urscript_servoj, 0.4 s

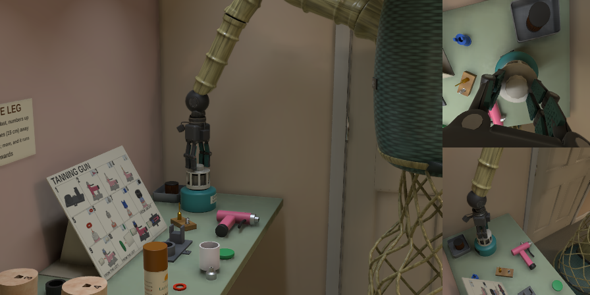R joints 118 26 -5 90 -17 -26 30, 737 -505 172, 0 0 -100, -64 -77 0, 54. Torso joints 845. Camera 471 1517 658, 9 -97 -21, -100 -9 0
servoj([2.0589, 0.4515, -0.0873, 1.5723, -0.2901, -0.4522, 0.5161])
rq_move(132)
set_torso([0.845])

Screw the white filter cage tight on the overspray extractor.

servoj([2.0603, 0.5728, 0.0443, 1.5702, -0.6367, -0.5151, -0.0798])
